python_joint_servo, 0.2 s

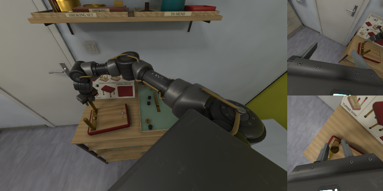R joints 90 5 -98 63 -67 -11 -49, 686 -54 969, 34 9 -94, 28 -96 1, 40. L joints 2 108 26 138 -55 -6 -47, 473 393 1266, 79 -17 -59, -27 -96 -9, 110. Torso joints 790. Base. Head -41 46. Camera 111 -52 1487, 52 -45 -72, -66 -76 0
right.servo_j([1.564, 0.093, -1.717, 1.097, -1.170, -0.185, -0.862])
right.gripper.move(0.040)
left.servo_j([0.030, 1.888, 0.459, 2.415, -0.964, -0.111, -0.826])
left.gripper.move(0.110)
torso.move(0.790)
base.move(0.000, 0.000, 0.000)
head.move(-0.715, 0.804)

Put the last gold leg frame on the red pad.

right.servo_j([1.564, 0.095, -1.716, 1.101, -1.172, -0.187, -0.859])
head.move(-0.713, 0.804)
